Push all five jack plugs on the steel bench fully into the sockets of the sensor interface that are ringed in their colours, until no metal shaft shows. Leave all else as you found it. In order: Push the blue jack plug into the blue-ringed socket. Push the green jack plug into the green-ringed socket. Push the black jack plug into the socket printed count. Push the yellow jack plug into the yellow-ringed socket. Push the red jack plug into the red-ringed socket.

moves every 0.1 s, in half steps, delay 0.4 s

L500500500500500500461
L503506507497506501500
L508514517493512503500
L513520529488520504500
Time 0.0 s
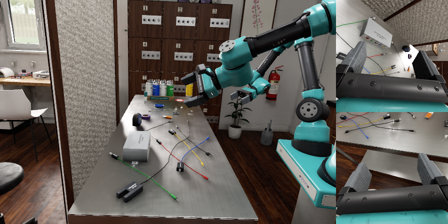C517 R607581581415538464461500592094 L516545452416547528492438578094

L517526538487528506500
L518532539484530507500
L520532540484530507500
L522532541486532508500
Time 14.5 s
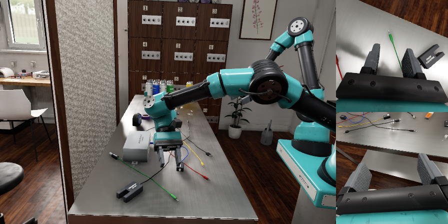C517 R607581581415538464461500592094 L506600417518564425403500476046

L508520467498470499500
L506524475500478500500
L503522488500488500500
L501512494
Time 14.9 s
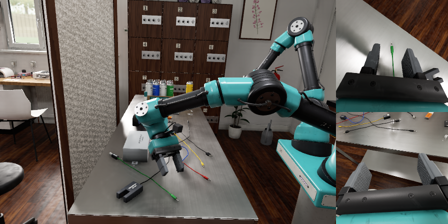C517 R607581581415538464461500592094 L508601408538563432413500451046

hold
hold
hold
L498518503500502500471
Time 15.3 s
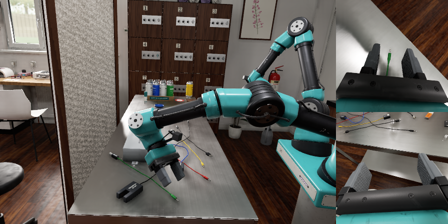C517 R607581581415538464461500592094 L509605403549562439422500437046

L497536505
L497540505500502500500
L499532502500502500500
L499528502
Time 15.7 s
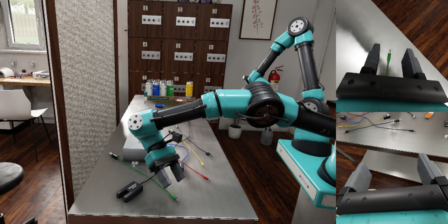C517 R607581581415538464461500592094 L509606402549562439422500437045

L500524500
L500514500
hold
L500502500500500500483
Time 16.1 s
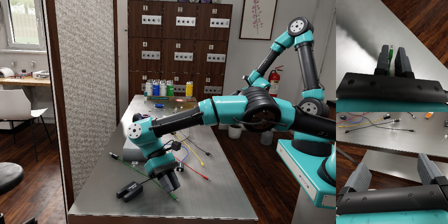C517 R607581581415538464461500592094 L509614403548562438421500438017

hold
hold
hold
hold
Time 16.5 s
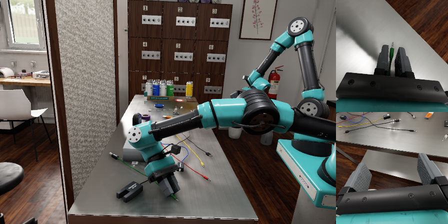C517 R607581581415538464461500592094 L509616403548562438421500438017

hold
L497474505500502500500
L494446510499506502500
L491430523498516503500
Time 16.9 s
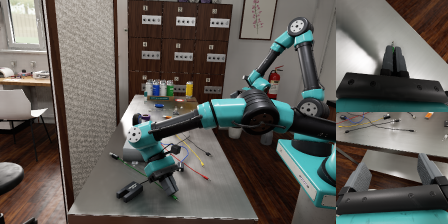C517 R607581581415538464461500592094 L509616403549562438421500438003

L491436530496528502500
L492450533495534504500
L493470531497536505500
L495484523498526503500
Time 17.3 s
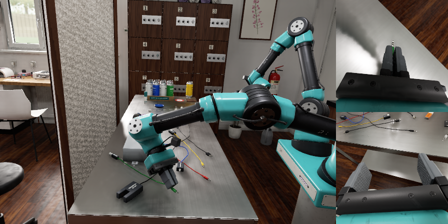C517 R607581581415538464461500592094 L508609405546562436419499441004

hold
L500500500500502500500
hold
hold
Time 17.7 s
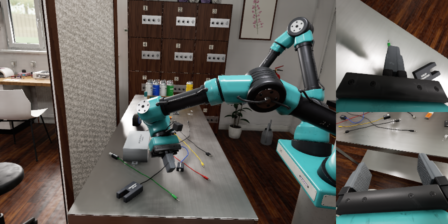C517 R607581581415538464461500592094 L506599412527562426407495463000

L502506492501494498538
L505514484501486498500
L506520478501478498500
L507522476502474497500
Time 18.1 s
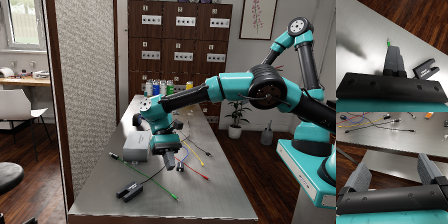C517 R607581581415538464461500592094 L506599412525561425406495465000

L507524474502474497500
L507524474502478497500
L505518480502482497500
L504514486501486498500
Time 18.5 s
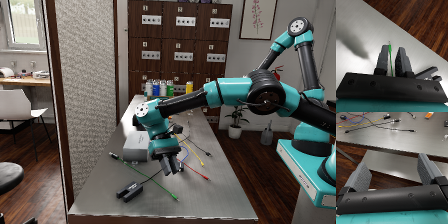C517 R607581581415538464461500592094 L507602409535562429411497454022

L501506494500492500500
hold
hold
L503516499500502500479
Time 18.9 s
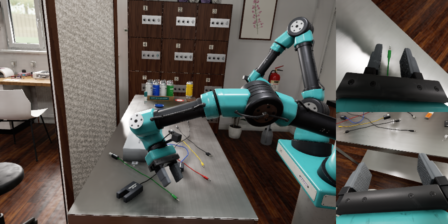C517 R607581581415538464461500592094 L508607404547562437420500440038

L504532500
L503534499
L500526500
L500524500
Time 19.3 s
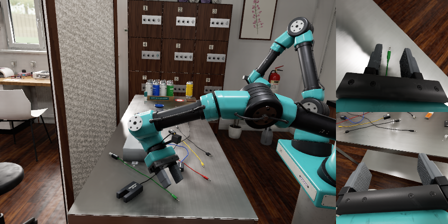C517 R607581581415538464461500592094 L509608403548562438421500439037

L502522501
L500514500
L500504500
L500504500502502501483
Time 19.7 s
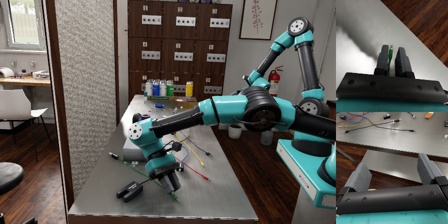C517 R607581581415538464461500592094 L509614403548562437421500439017

hold
L500504500500500500500
hold
hold
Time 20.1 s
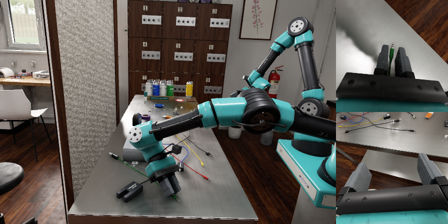C517 R607581581415538464461500592094 L509616403548562437421500439017

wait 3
L497476505500502500500
L494448510500506500500
L492430521498516503500
L490434529497526505500
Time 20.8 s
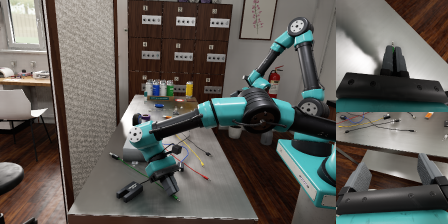C517 R607581581415538464461500592094 L509616403548562437420500439004

L492450533497532505500
L495470532495536504500
L495480532497536505500
L494480534498536503500
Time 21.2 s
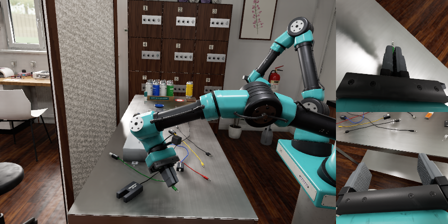C517 R607581581415538464461500592094 L508607406543562434417499444004

L495482532498538503500
L495484532498536503500
L494484534498536503500
L493486535498536503500
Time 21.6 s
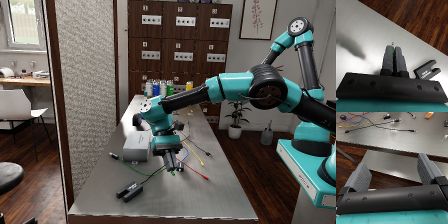C517 R607581581415538464461500592094 L507599413522561424406494468004

L495486535501538503500
L495488535499538502500
L494490536499536502500
L493494538499536502500
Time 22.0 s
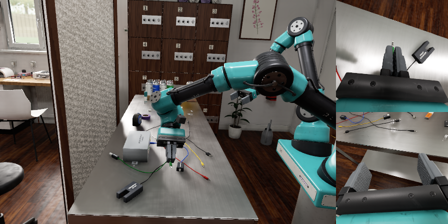C517 R607581581415538464461500592094 L506596420499560420400492495004

L494494536499536502500
L495494539499538502500
L495496539498538499500
L495498539498536499500
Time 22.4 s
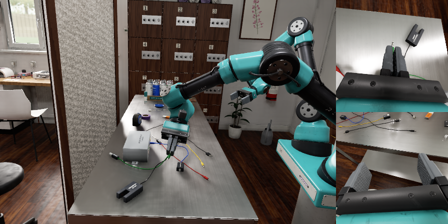C517 R607581581415538464461500592094 L505593428476559423403490523004

L495502539498536499500
L497502540498538499500
L496504542498536499500
L496506542499536497500
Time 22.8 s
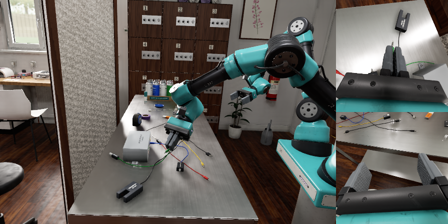C517 R607581581415538464461500592094 L504592436455558433414490550004

L497510543499536497500
L497510543498538499500
L496512545497538498500
L497514543498536496500
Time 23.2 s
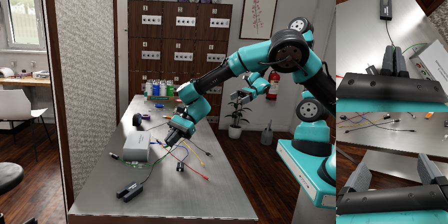C517 R607581581415538464461500592094 L503592445438558447431492572004

L498518546498536496500
L498520546498536496500
L495524546496538495500
L492528544496536495500
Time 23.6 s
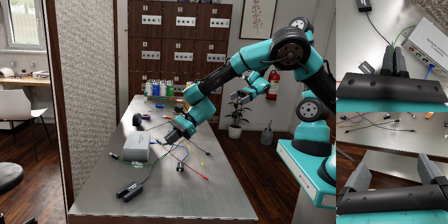C517 R607581581415538464461500592094 L502595455427558465453494588004

L481536540498532496500
L468542534499528497500
L464540520498518499500
L466534510498508499500
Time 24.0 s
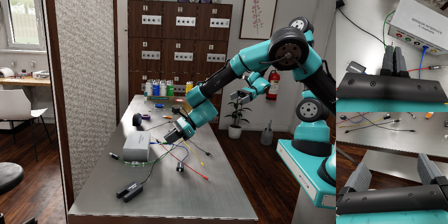C517 R607581581415538464461500592094 L502599465422560484479498598004

L477518503
L493506500
hold
hold
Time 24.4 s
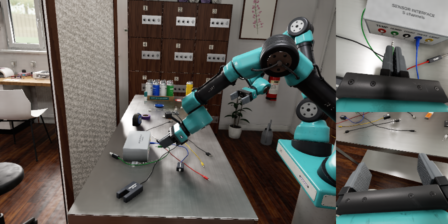C517 R607581581415538464462500592094 L496608472421562499499500600004

L491500499
L484500500
L481500500
L481498500
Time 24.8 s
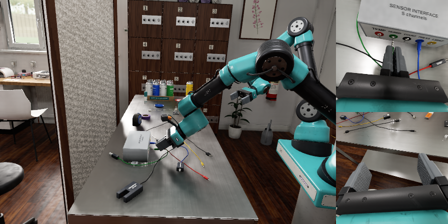C517 R607581581415538464461500592094 L493610472422562500500500600004

L482500499
L479500499
L479500499
L477500500
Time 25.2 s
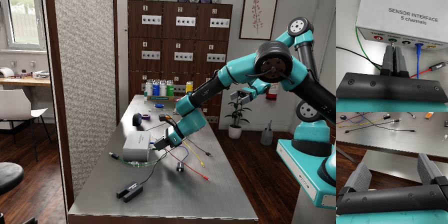C517 R607581581415538464461500592094 L491610473422562500500500600004

L487500499501502503500
L497498501
L498500499
hold
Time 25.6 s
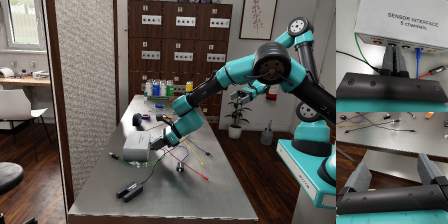C517 R607581581415538464461500592094 L488610473422563499500501600004

L499500502
hold
L499500502502500501513
hold
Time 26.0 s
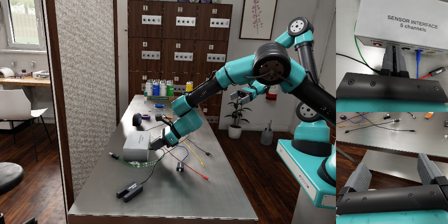C517 R607581581415538464462500592094 L488610472422562500500500600004

L500500500500500500500
L500500500
R497500501501500498460 L503496499
R487504499500504493460 L517480499
